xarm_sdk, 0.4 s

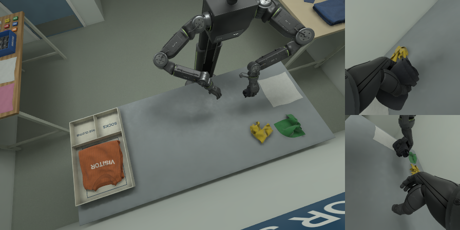R 407 -169 152, 0 0 -100, 58 82 0, 46, tips 13 11 104, 18 69 106, 3 68 105, -10 69 102, -23 71 92. L 467 81 127, 0 0 -100, -100 0 0, 24, tips 13 -21 105, 18 -60 105, 3 -56 105, -11 -52 102, -23 -54 91. Base. Camera 866 -544 1187, -36 3 -93, 27 96 -7
right.set_servo_cartesian([406.8, -169.0, 152.3, 179.8, -0.2, 144.9])
right.set_gripper_position(481)
right.move_thumb(12.7, 10.5, 104.4)
right.move_index(17.7, 69.0, 105.5)
right.move_middle(3.4, 68.5, 104.9)
right.move_ring(-10.3, 69.1, 102.2)
right.move_little(-23.1, 70.8, 91.5)
left.set_servo_cartesian([466.8, 81.5, 127.3, -180.0, 0.1, -89.8])
left.set_gripper_position(253)
left.move_thumb(13.4, -21.0, 104.9)
left.move_index(17.8, -59.6, 105.2)
left.move_middle(3.1, -55.6, 105.4)
left.move_ring(-10.9, -52.4, 101.8)
left.move_little(-23.2, -53.5, 91.5)
base.move(0.0, 0.0, 0.0)

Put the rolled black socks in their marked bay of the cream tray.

right.set_servo_cartesian([406.3, -168.6, 152.6, 179.8, -0.1, 144.9])
right.set_gripper_position(483)
right.move_thumb(12.7, 10.2, 104.4)
right.move_ring(-10.3, 69.2, 102.2)
right.move_little(-22.7, 70.8, 92.1)
left.set_servo_cartesian([466.3, 81.8, 127.6, -180.0, 0.1, -89.8])
left.set_gripper_position(233)
left.move_thumb(13.1, -22.7, 104.7)
left.move_index(17.7, -58.1, 105.0)
left.move_middle(3.1, -56.2, 105.0)
left.move_ring(-10.8, -52.4, 102.1)
left.move_little(-23.1, -53.3, 91.5)
base.move(-2.5, -16.9, 0.0)
